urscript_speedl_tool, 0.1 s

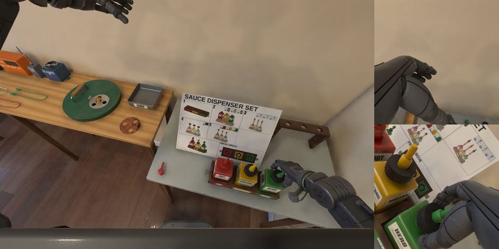R 349 619 190, 1 100 0, -16 0 99, 54, tips 13 6 105, 20 73 105, 5 73 105, -8 35 51, -18 33 46. L -143 156 437, 81 58 7, 11 -2 -99, 81, tips 13 10 103, 18 -89 104, 3 -89 105, -11 -90 102, -24 -88 86. Base. Head 0 55. Camera 768, 0 82 57, 100 0 0

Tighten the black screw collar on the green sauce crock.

speedl(in_tool([-0.001, -0.005, 0.001, -0.03, 0.08, -1.48]), a=5) # right
rq_move(86) # right
set_thumb([0.000, 0.000, 0.000]) # right
set_index([0.000, 0.000, 0.000]) # right
set_middle([0.000, 0.000, 0.000]) # right
set_ring([0.000, 0.010, 0.005]) # right
set_little([0.000, 0.011, 0.022]) # right
speedl(in_tool([0.000, 0.000, 0.000, 0.00, 0.00, 0.00]), a=5) # left
rq_move(0) # left
set_thumb([0.000, 0.000, 0.000]) # left
set_index([0.000, 0.000, 0.000]) # left
set_middle([0.000, 0.000, 0.000]) # left
set_ring([0.000, 0.000, 0.000]) # left
set_little([0.000, 0.000, 0.000]) # left
set_base([0.000, 0.000, 0.00])
set_head([0.00, 0.00])
